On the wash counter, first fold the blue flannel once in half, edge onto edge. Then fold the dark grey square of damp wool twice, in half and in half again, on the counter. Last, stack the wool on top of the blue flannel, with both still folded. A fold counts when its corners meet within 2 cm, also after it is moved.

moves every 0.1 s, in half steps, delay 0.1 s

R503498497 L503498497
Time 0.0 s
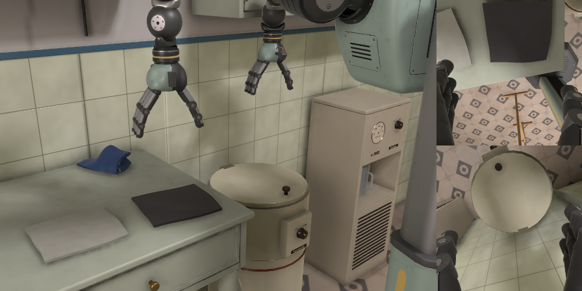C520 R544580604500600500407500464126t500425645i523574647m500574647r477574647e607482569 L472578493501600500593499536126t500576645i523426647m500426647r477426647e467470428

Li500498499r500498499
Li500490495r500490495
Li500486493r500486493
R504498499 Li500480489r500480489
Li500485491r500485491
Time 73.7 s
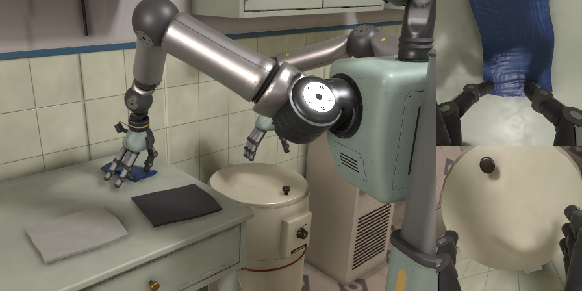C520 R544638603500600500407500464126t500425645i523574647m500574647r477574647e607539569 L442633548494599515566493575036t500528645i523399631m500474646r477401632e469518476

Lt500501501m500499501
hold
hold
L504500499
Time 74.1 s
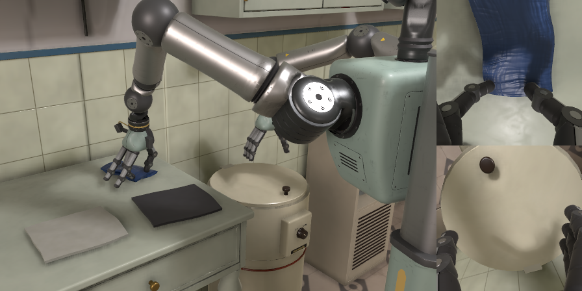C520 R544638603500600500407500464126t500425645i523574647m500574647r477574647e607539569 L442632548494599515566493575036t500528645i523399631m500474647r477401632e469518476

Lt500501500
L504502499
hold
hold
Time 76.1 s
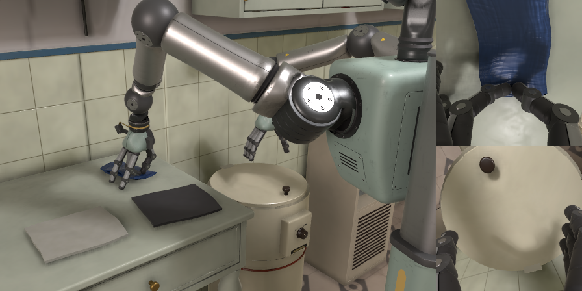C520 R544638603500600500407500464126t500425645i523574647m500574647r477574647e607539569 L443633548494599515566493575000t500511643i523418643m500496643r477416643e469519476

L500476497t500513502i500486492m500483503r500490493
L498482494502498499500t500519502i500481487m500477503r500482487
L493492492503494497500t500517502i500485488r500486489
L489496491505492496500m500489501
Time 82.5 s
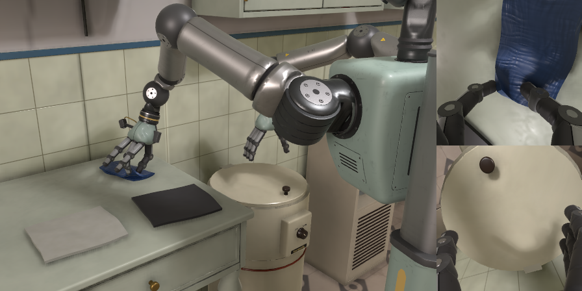C520 R544638603500600500407500464126t500425645i523574647m500574647r477574647e607539569 L439631547471594481549532581023t500521645i523398629m500480647r477398629e478523499

L505504503507502496500t500496500m500505500e484514488
L506502500512502492500t500496501m500505500
L503502500513502491500t500497501m500505500e474512467
L503500500513502491500t500497501m500505500
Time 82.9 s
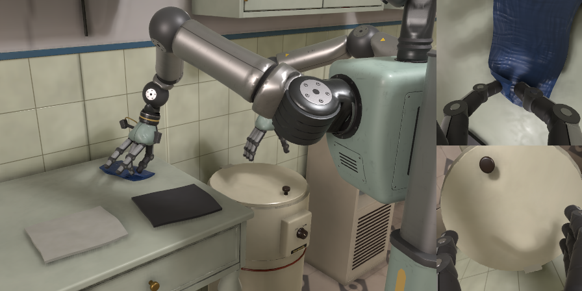C520 R544638603500600500407500464126t500425645i523574647m500574647r477574647e607539569 L440631549475596488551524583011t500514644i523398629m500485647r477398629e473525493

L503500500512502492500t500496501m500505500
Lt500496500m500506499
Lt500495500m500503499
Lt500494500
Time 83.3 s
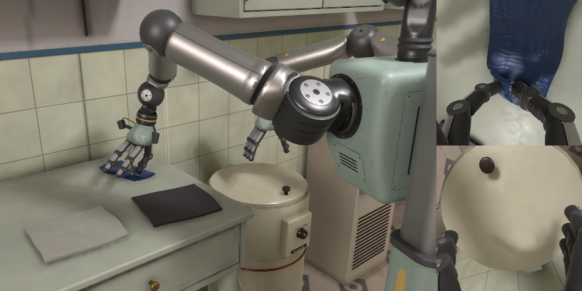C520 R544638603500600500407500464126t500425645i523574647m500574647r477574647e607539569 L440631549478597493553518583009t500512645i523398629m500485648r477398629e471525489

Lt500498499m500505498
L502498499502500499500t500495497i500502502m500511496r500502502
L502486499505502496500t500492496i500505504m500517494r500506505
L504474502509502492500i500506505
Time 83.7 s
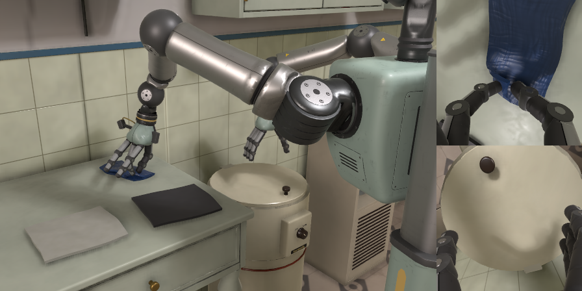C520 R544638604500600499407500464126t500425645i523574647m500574647r477574647e607539569 L440631549479598494553517583008t500511645i523399630m500485648r477398630e470525489

L505468503512502492500i500506505r500506505
L508468503510502494500i500506505r500506505
L509468508509502492500i500507505r500506505
L510470512509502492500i500507504r500507505
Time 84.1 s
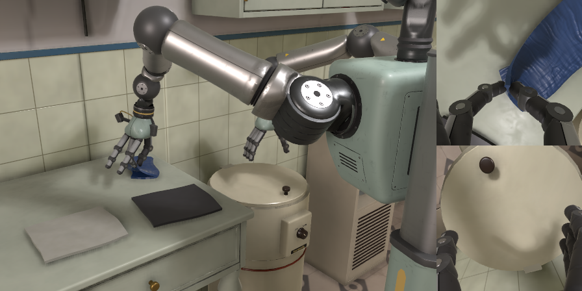C520 R544638603500600500407500464126t500425645i523574647m500574647r477574647e607539569 L441624551486599503555506583002t500509645i523407637m500490646r477407637e469523481

L508482506i500507504r500504503
Li500507504
Li500507504r500501501
Li500507504
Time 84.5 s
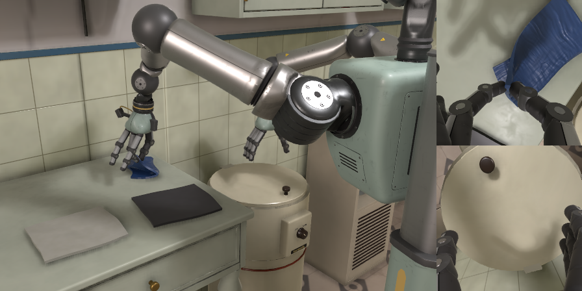C520 R544638604500600499407500464126t500425645i523574647m500574647r477574647e607539569 L442622552487599505556503583002t500509645i523415642m500490646r477410640e468522480

L500498497i500507503
L495504494503500500500
L488510489504500499500
L487514488504500499500i500501501
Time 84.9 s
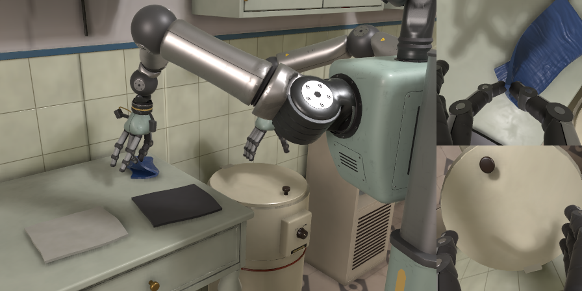C520 R544638603500600499407500464126t500425645i523574647m500574647r477574647e607539569 L440624551488599506556502583002t500509645i523422645m500490646r477411640e467523478

L488516489504500499500
L491518489504500499500
L491518489504500499500
L494520490503502497500e489522494
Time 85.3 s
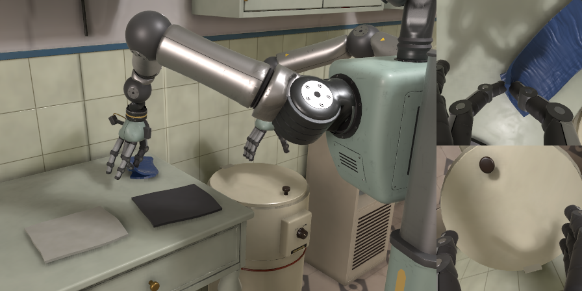C520 R544638603500600499407500464126t500425645i523574647m500574647r477574647e607539569 L438628549489599509556498583002t500509645i523422645m500490646r477411640e465526475

L495518491503502497500
L498512494
hold
hold
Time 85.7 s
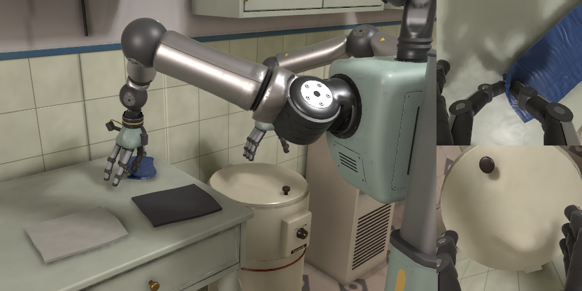C520 R544638603500600500407500464126t500425645i523574647m500574647r477574647e607539569 L437631548490599511556496583002t500509645i523422645m500490646r477411640e464529473

hold
L500498497t500496498i500497499m500509496r500499499
L500500497t500507500i500488494m500497499r500494496
L499500496t500520500i500482489m500483500r500490492
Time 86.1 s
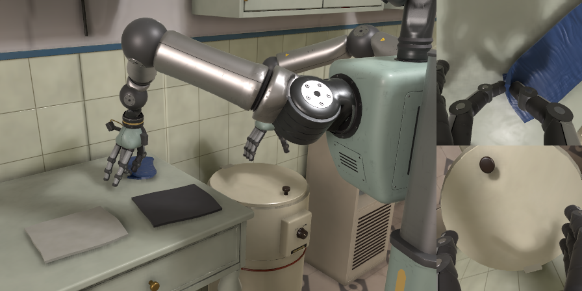C520 R544638603500600500407500464126t500425645i523574647m500574647r477574647e607539569 L437631548490599511556496583003t500510644i523418644m500490646r477410639e464529473

L500500494t500524500i500483489m500478500r500489491
L500498494i500488491
L499498493t500511500i500491493m500490500r500494495
L499496493i500494495
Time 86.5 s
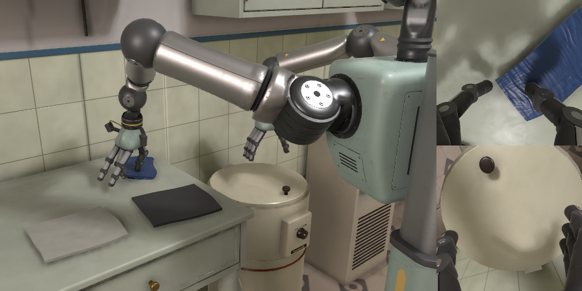C520 R544638603500600499407500464126t500425645i523574647m500574647r477574647e607539569 L436631547490599511556496583043t500531645i523402633m500470646r477400631e464529473

L499494493
L499494493
L499490493
L499482493
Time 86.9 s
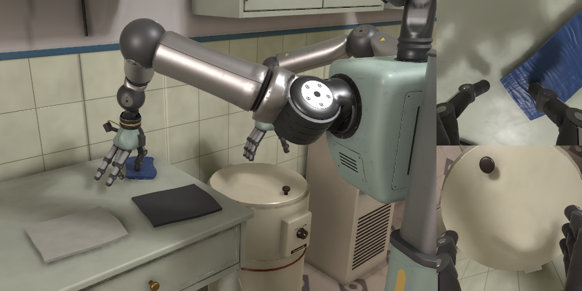C520 R544638603500600499407500464126t500425645i523574647m500574647r477574647e607539569 L435630545490599511556496583048t500533645i523397629m500468646r477397629e463529471

L500472494
L502462496
L503458497
L504470499
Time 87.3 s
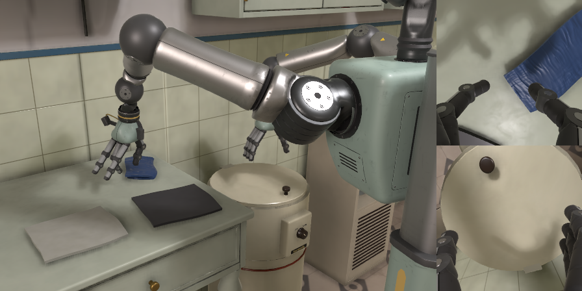C520 R544638603500600500407500464126t500425645i523574647m500574647r477574647e607539569 L435623545490599511556496583048t500533645i523397629m500468646r477397629e464525469

hold
L502498499
hold
hold
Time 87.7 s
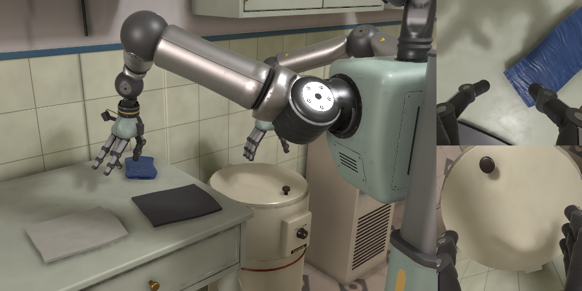C520 R544638604500600499407500464126t500425645i523574647m500574647r477574647e607539569 L435622545490599511556496583048t500533645i523397629m500468646r477397629e464525469

R503492497 L503492497
R503484497e495492497 L503482497e500492506
R504474499e493480498 L504474499e498480507
R504464499e493470498 L503464500e499468508
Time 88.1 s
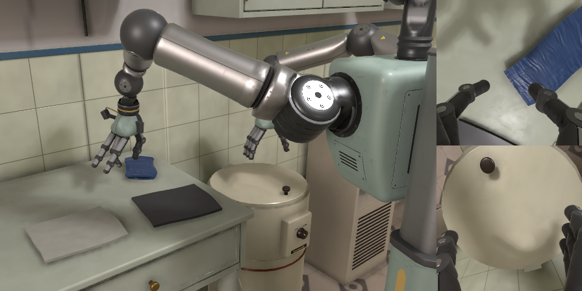C520 R544635603500600500407500464126t500425645i523574647m500574647r477574647e607536569 L435619545490599511556496583048t500533645i523397629m500468646r477397629e464523469

R503456497e493464498 L502456499e501460507
R503450497e495460497 L502448499e502456506
R504446499e493458495 L503446497e502454506
R503450497e493460495 L503450497e502458506
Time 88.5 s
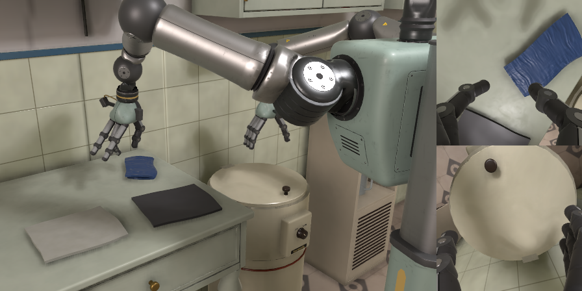C520 R544626603500600500407500464126t500425645i523574647m500574647r477574647e607529569 L434610545490599511556496583048t500533645i523397629m500468646r477397629e464515469

R502458499e492466497 L504458499e501462507
R502462499e492468497 L503460500e499462508
R503456497e493462498 L502454499e501458507
R503452497e495460497 L503452497e501456507
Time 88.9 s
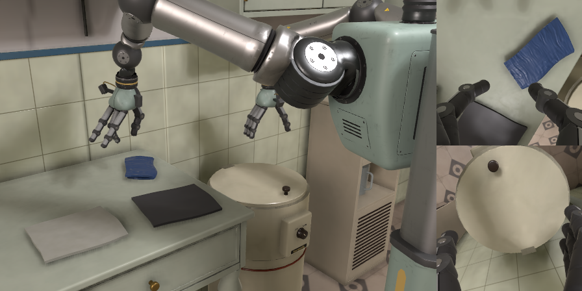C520 R544615603500600499407500464126t500425645i523574647m500574647r477574647e607517569 L434600545490599511556496583048t500533645i523397629m500468646r477397629e464504469

R504456499e493462498 L505454496e501458507
R504458499e493464498 L504456499e499460508
R503452497e492460497 L503452500e502456509
R503456497e492464497 L502456499e502458509
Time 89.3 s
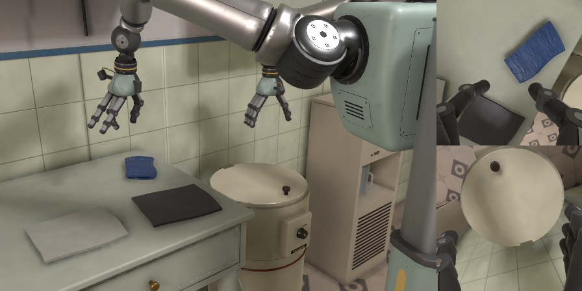C520 R544605603500600500407500464126t500425645i523574647m500574647r477574647e608508569 L435590545490599511556496583048t500533645i523397629m500468646r477397629e464494469

R504458499e493464498 L503456497e501460507
R504456499e493464498 L503456497e501460507
R503458497e492464497 L503458497e501462507
R503458497e492464497 L504456499e501460507
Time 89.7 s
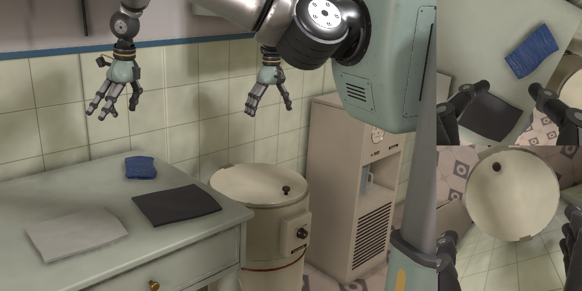C520 R544596603500600500407500464126t500425645i523574647m500574647r477574647e608499569 L435581545490599511556496583048t500533645i523397629m500468646r477397629e464485469

R503458497e493466498 L504456499e501460510
R504456499e493464498 L503454497e502458509
R504456499e492464497 L502456499e502460509
R503460497e492466497 L503460497e499464508
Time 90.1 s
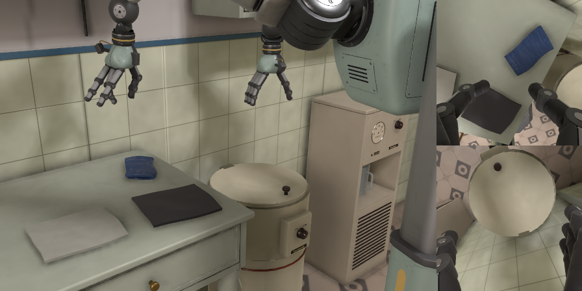C520 R544588604500600500407500464126t500425645i523574647m500574647r477574647e608492569 L435573545490599511556496583048t500533645i523397629m500468646r477397629e465478469

R503462497e492468497 L504460499e499462508
R503468497e492470499 L504466499e499464511
R503478497e493482498 L503478497e499476511
R504488499e492494497 L503488497
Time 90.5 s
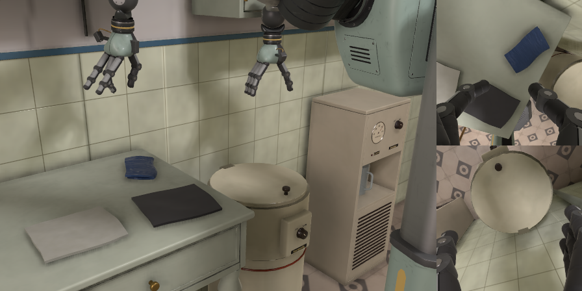C520 R544581603500600500407500464126t500425645i523574647m500574647r477574647e607483569 L435565545490599511556496583048t500533645i523397629m500468646r477397629e464469469

hold
hold
hold
hold
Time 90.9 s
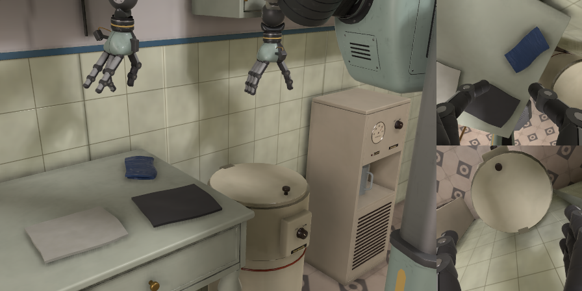C520 R544581604500600499407500464126t500425645i523574647m500574647r477574647e607482569 L435565545490599511556496583048t500533645i523397629m500468646r477397629e464468469

L529510472500484497500t500503500m500498500
L556524446499468496500t500506500m500494500
L564534437499462496500t500509500m500491500
L561538442499462496500t500511500m500489500
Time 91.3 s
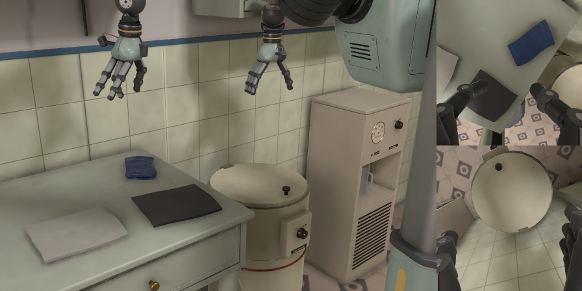C520 R544580604500600499407500464126t500425645i523574647m500574647r477574647e607482569 L442569538491599509543496590054t500536645i523397629m500465646r477397629e463470464

L558544445499462496500t500512500m500488500
L555550447498462494500t500513500m500488500
L550554451499464493500t500513500m500488500
L547558454500464494500t500513500m500489500
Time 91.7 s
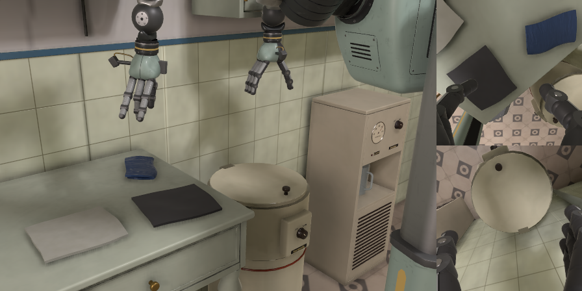C520 R544580604500600499407500464126t500425645i523574647m500574647r477574647e607482569 L455581525493600505512496599084t500551645i523397629m500449647r477397629e459478453

L544562454499464496500t500513500m500489500e491540489
R505498496 L541562456498464494500t500512500m500490500
L540568460499462493500
L535568464500462494500
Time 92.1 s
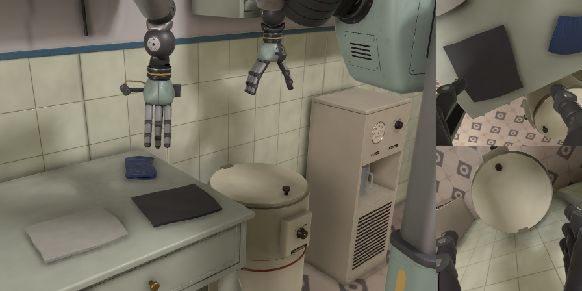C520 R544580603500600500407500464126t500425645i523574647m500574647r477574647e607482569 L464596516496600503484497599110t500565645i523397629m500437647r477397629e458486451

L534572466499462496500t500501500
L529572469499466496500e497510524
L528578471499470496500e498502541
L523574475500478497500e501502550
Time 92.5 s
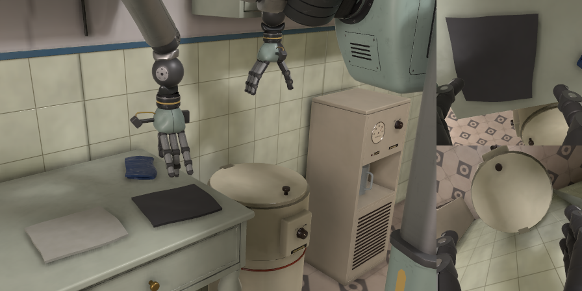C520 R544580603500600500407500464126t500425645i523574647m500574647r477574647e607482569 L470613509499600501458499591112t500566645i523397629m500436647r477397629e457489456

L517570480502488499500e503506558
L512566484e504508563
L511560488e515496593
L506536492e517490581
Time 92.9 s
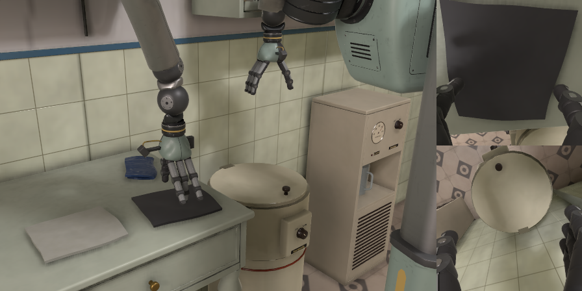C520 R544580603500600500407500464126t500425645i523574647m500574647r477574647e607482569 L473628505500600501453499588112t500566645i523397629m500436647r477397629e458490471

L503510497
hold
hold
hold
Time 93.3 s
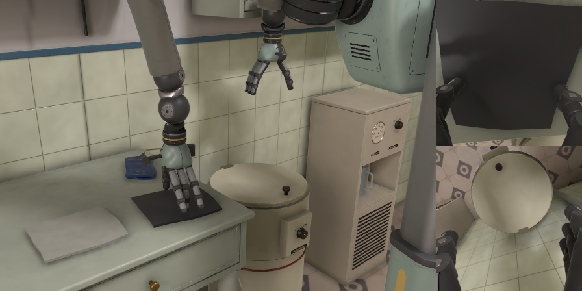C520 R544580603500600500407500464126t500425645i523574647m500574647r477574647e607482569 L473630505500600501453499588112t500566645i523397629m500436647r477397629e459489475

R503504497
R503514500e492520497 L503496500e502504499
R504522499e492530497 Le501508492
R504526499e495534497 Le501510486
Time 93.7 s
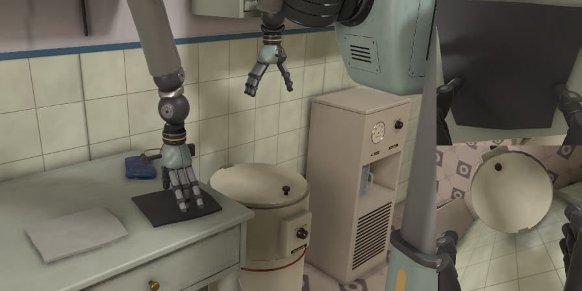C520 R544583604500600500407500464126t500425645i523574647m500574647r477574647e607483569 L473630505500600501453499588112t500566645i523397629m500436647r477397629e459489474

R503524497e495532497 Le501510489
R505520496e495528497 L503498497e502510493
R503512497 Le502506499
R504504499
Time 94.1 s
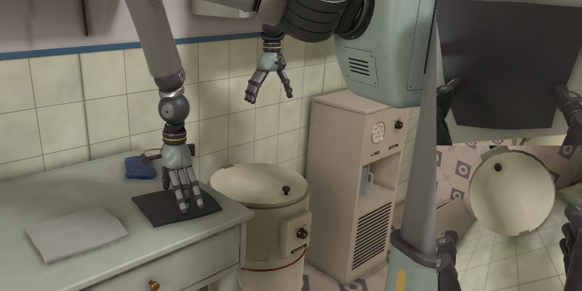C520 R544588603500600499407500464126t500425645i523574647m500574647r477574647e607490569 L473630505500600501453499588112t500566645i523397629m500436647r477397629e460491470

hold
hold
hold
hold
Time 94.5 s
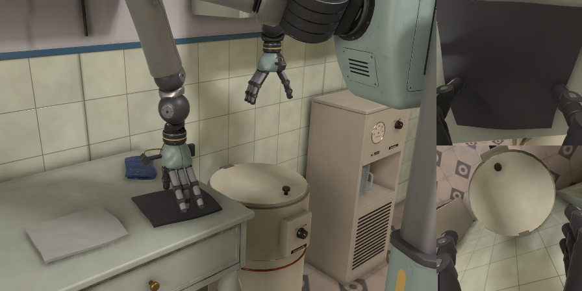C520 R544588603500600499407500464126t500425645i523574647m500574647r477574647e607490569 L473630505500600501453499588112t500566645i523397629m500436647r477397629e460491470

L503500500
L503504500
L502508499
L502508499
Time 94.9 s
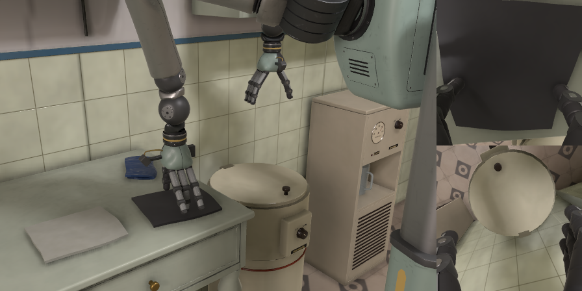C520 R544588603500600500407500464126t500425645i523574647m500574647r477574647e607490569 L473631505500600501453499588112t500566645i523397629m500436647r477397629e460492471

L502508499498500501500
L502506499
L502506499
L503508497499500498500
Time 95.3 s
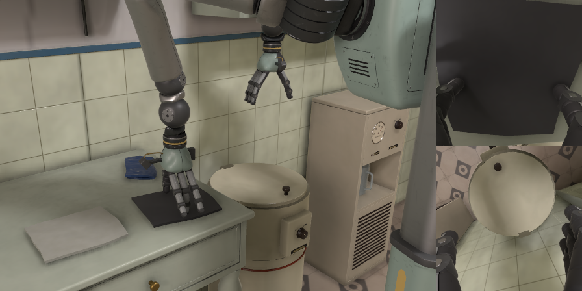C520 R544588604500600499407500464126t500425645i523574647m500574647r477574647e607490569 L473633505499600500453500588113t500566645i523397629m500435646r477397629e460493473

L502498499500500500500
hold
L503500497
hold
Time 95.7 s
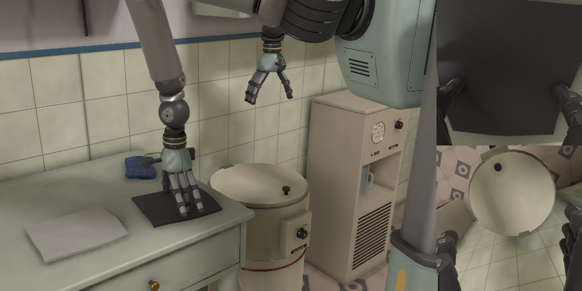C520 R544588603500600499407500464126t500425645i523574647m500574647r477574647e607490569 L473633505500600500453500588113t500566645i523397629m500435646r477397629e460493473

Lm500501500
hold
hold
hold
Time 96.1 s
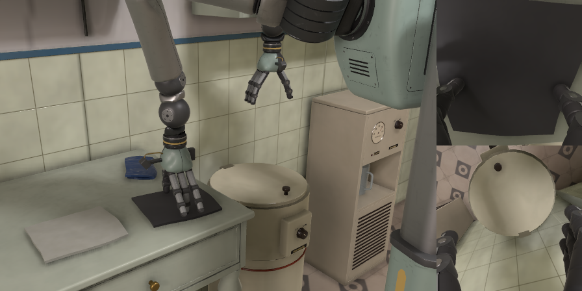C520 R544588603500600499407500464126t500425645i523574647m500574647r477574647e607490569 L473633505500600500453500588113t500566645i523397629m500436646r477397629e460493473

L502502499t500499500
hold
hold
Lm500501501
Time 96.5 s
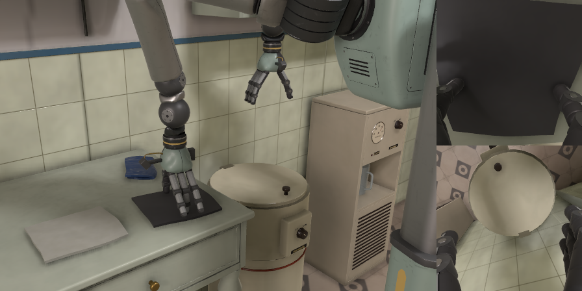C520 R544588603500600500407500464126t500425645i523574647m500574647r477574647e607490569 L473633505500600500453500588113t500566645i523397629m500436646r477397629e460493473

hold
L503500497t500499500
hold
L503502497500500500500
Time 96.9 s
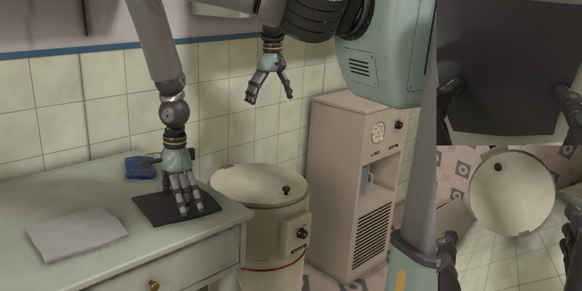C520 R544588603500600500407500464126t500425645i523574647m500574647r477574647e607490569 L473633505500600500453500588112t500566645i523397629m500436647r477397629e460493473

hold
Lt500499500
hold
hold
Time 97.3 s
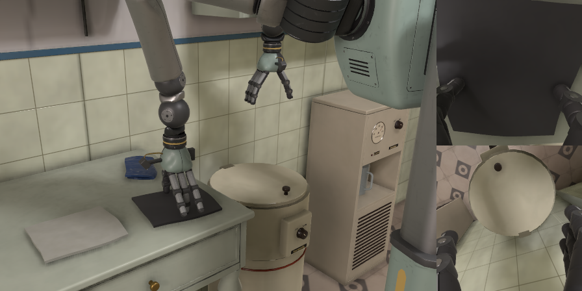C520 R544588603500600500407500464126t500425645i523574647m500574647r477574647e607490569 L473633505500600499453501588112t500566645i523397629m500436647r477397629e460493474

hold
hold
hold
hold
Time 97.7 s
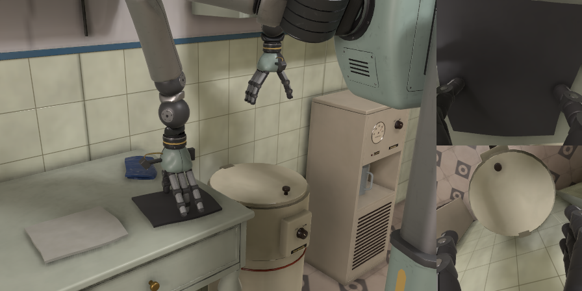C520 R544588603500600500407500464126t500425645i523574647m500574647r477574647e607490569 L473633505500600499453501588112t500566645i523397629m500436647r477397629e460493474

hold
L502502499500500500500t500498501
hold
L503502497500500500500
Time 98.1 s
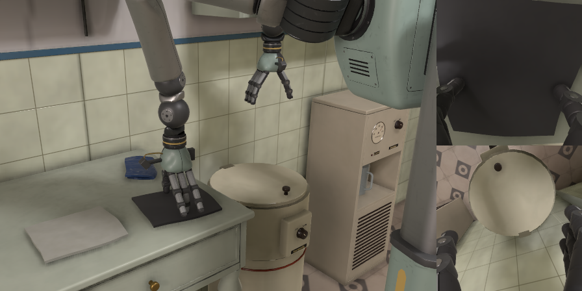C520 R544588603500600500407500464126t500425645i523574647m500574647r477574647e607490569 L473633505500600499453501588112t500566645i523397629m500436647r477397629e460493474

hold
hold
Lt500496500m500503500
Lt500493500m500506500
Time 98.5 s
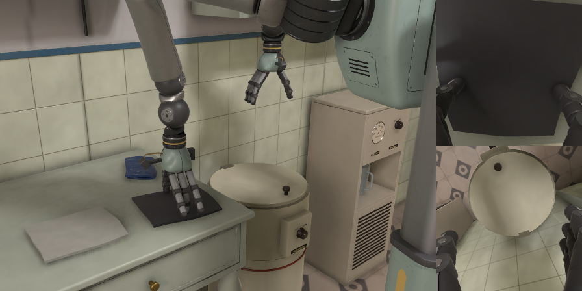C520 R544588603500600500407500464126t500425645i523574647m500574647r477574647e607490569 L473633505500600499453501588112t500566645i523397629m500436647r477397629e460493474

Lt500490500m500509500
Lt500488500m500512500
Lm500514501
Lt500492501m500514501
